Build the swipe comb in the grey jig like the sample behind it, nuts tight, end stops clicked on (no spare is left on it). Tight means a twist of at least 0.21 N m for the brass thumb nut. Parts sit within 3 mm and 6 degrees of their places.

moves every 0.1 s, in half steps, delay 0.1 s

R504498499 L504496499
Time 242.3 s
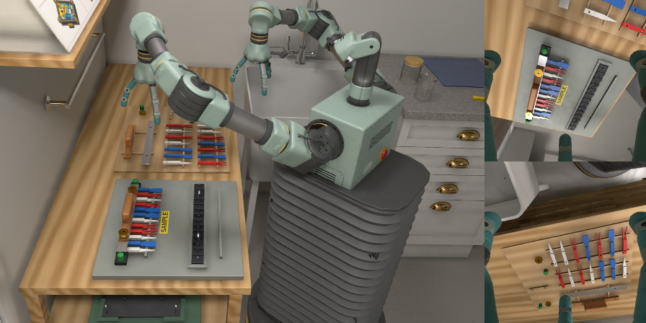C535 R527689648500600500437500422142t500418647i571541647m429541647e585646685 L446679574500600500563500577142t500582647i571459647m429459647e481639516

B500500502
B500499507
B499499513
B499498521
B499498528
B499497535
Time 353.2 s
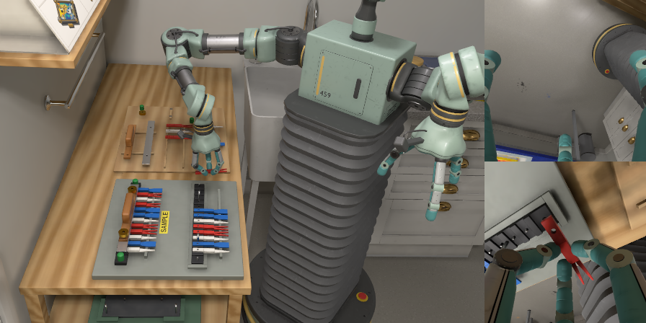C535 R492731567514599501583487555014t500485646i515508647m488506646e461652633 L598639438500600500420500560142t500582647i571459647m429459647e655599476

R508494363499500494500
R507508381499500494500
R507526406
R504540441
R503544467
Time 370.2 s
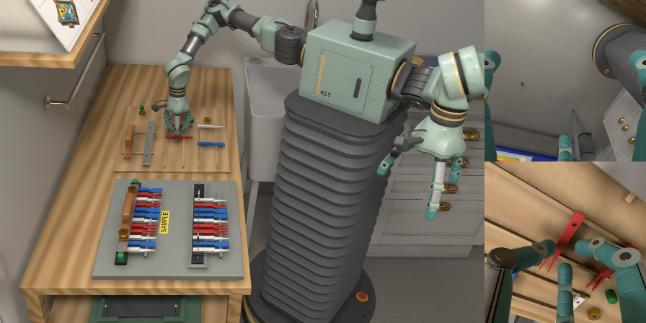C535 R459741644500600500492500600025t500480647i518511646m482510647e493641690 L598638438500600500420500560142t500582647i571459647m429459647e655599476

R502524500
R502522500
R502518500
R502512502
hold
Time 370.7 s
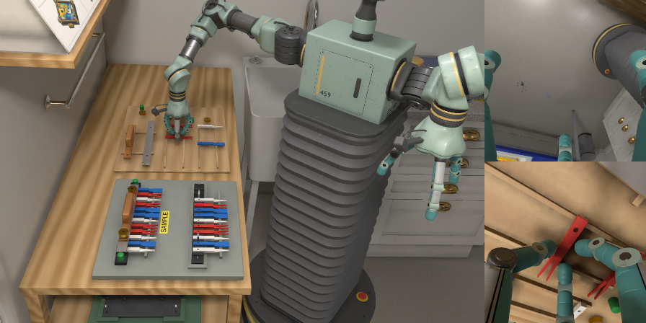C535 R459745644500600500492500600025t500480647i518511646m482510647e491642689 L598638438500600500420500560142t500582647i571459647m429459647e655599476

hold
hold
Rt500505499i497498500m503498500
Rt500506499i496498500m504498500
R502498500t500505500i496498500m504498500
Rt500499500i496498500m501500500
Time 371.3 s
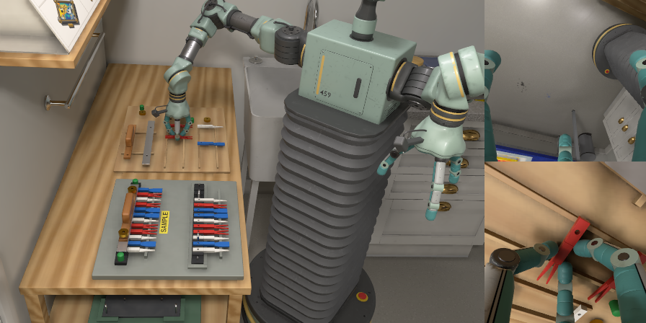C535 R459746644500600500492500600020t500483646i516510646m485509647e491642688 L598638438500600500420500560142t500582647i571459647m429459647e655599476

Ri496497500m499500500
Ri496497500
Rt500503499i498498499m503498499
Rt500507498i496497497m507496497
Ri497498497
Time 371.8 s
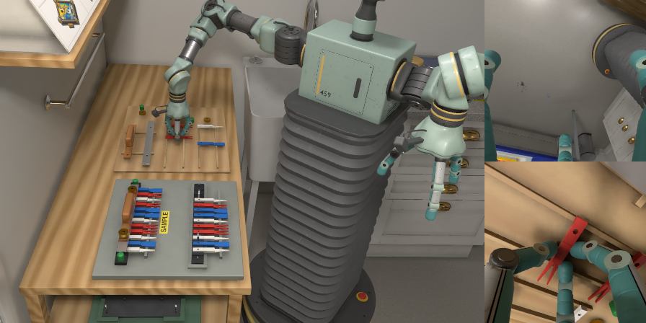C535 R459746644500600500492500600017t500482647i512508647m485509647e490642688 L598638438500600500420500560142t500582647i571459647m429459647e655599476

Ri497497498m504496498
Rt500504498
Ri498496498
Rm502496498
hold
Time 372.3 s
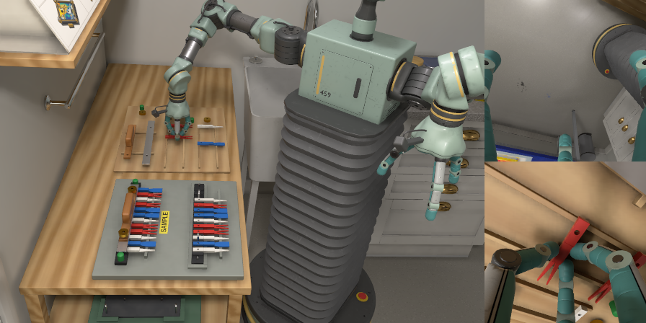C535 R459746644500600500492500600014t500483646i511508646m488508646e490642688 L598638438500600500420500560142t500582647i571459647m429459647e655599476

hold
R505478495t500505498i499496499m501496499
R508460487e510498509
R518448461500500498500e502500502
R529448430499500496500
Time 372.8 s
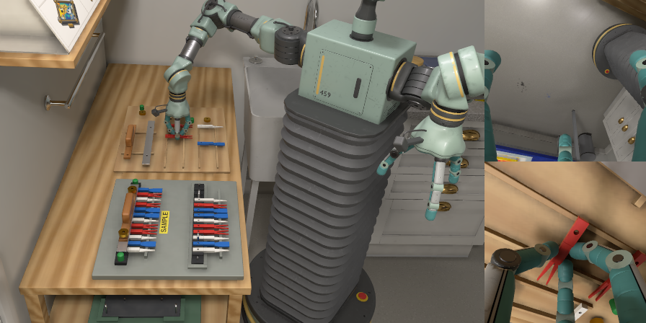C535 R459744643500600500492500600014t500483647i512507646m488507646e491642689 L598638438500600500420500560142t500582647i571459647m429459647e655599476

R539456401501502494500
R545466381501502492500
R550472370501502492500
R553474366500502490500
R553474366501500492500
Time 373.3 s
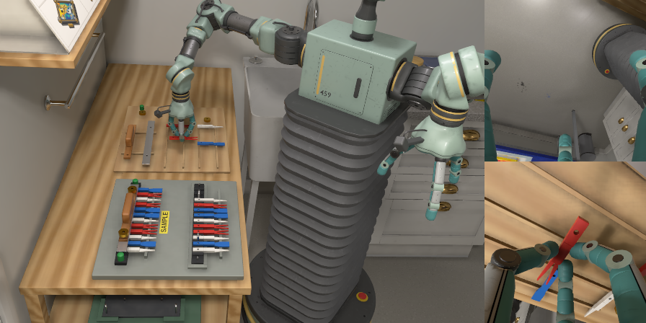C535 R465737626504600500493500600014t500483647i512507646m488507646e485643683 L598639438500600500420500560142t500582647i571459647m429459647e655599476

R553474366501500492500
R553474366501500492500
R553474366500502490500
R553474364498502490500e434506371
R553474364498502490500
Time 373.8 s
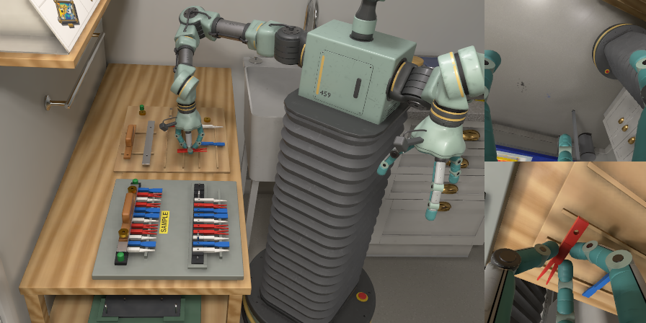C535 R475732600509600501493500600014t500483647i512507646m488507646e471645664 L598638438500600500420500560142t500582647i571459647m429459647e655599476

R553474366499500492500
R553474366501500492500
R553474368501500492500
R552476370501502492500t500506497i499496499m500496499
R546486385499502492500
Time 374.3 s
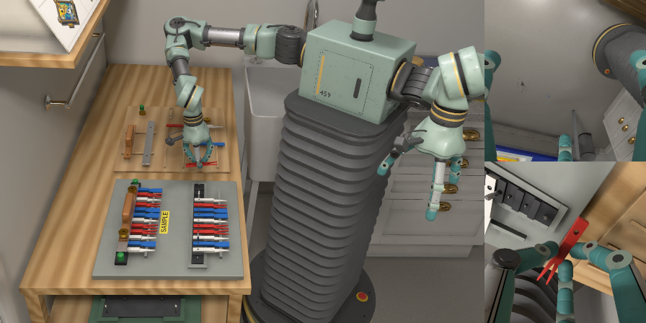C535 R484728574515599501494500600014t500483647i512507646m488507646e461646639 L598639438500600500420500560142t500582647i571459647m429459647e655598476

R539502404499502494500
R528530435t500505498i496497498m504497498
R518556459
R509566480
R505560493
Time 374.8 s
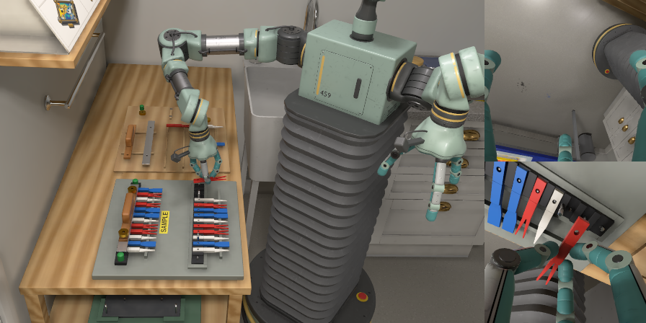C535 R491730556519598501495500600013t500483646i511508646m488507646e459650620 L598639438500600500420500560142t500582647i571459647m429459647e655598476

R502540500
hold
R500508502500500500500
hold
hold
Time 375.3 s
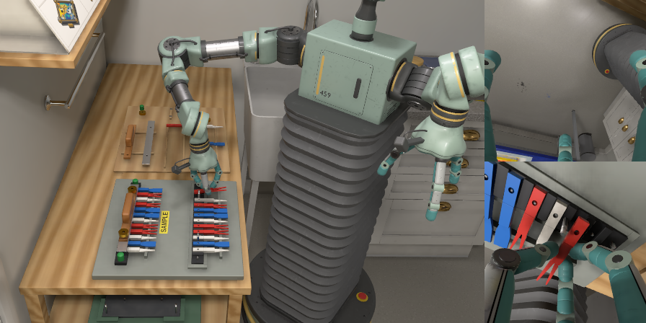C535 R492738555519598501495500600013t500483646i511508646m488507646e460654617 L598639438500600500420500560142t500582647i571459647m429459647e655598476

hold
R502500502494500499500
R502504502488502498500
R502506502488502498500
R502506502
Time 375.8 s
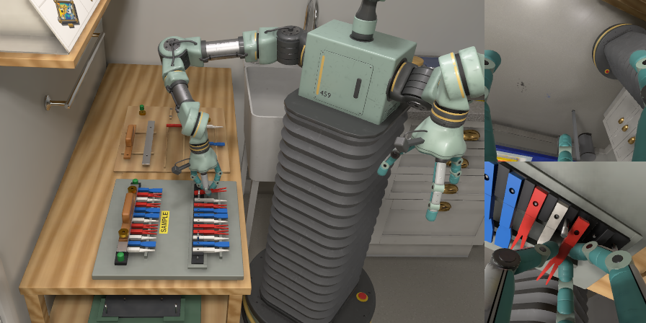C535 R492739555520598498495503600013t500483646i511507646m488507646e460655618 L598639438500600500420500560142t500582647i571459647m429459647e655598476

R502506502
R502506502
R500506502
R500506502
hold
